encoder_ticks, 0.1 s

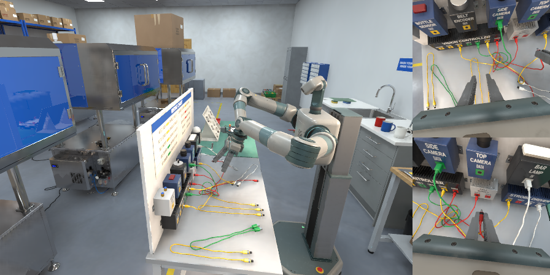R joints 112 1 -115 105 -113 70 110, 641 84 981, 60 0 -80, 1 -100 1, 12. L joints 116 61 -105 122 -92 80 60, 576 330 1057, 34 -1 -94, 0 -100 1, 30. Torso joints 678. Base. Camera 543 1384 1623, 11 -93 -35, -99 -12 0
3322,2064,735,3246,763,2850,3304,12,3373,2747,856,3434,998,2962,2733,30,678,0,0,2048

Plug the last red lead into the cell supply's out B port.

3250,2079,680,3180,679,2793,3296,0,3372,2748,856,3435,998,2961,2733,30,679,0,0,2048
